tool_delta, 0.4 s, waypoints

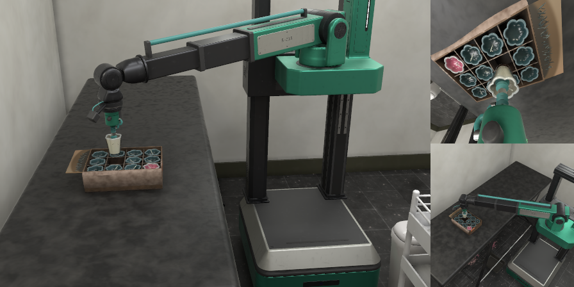R -300 541 1354, 0 100 0, -99 0 12, 0. Camera 1314, 0 38 93, 100 1 0

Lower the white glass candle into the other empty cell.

R499499539
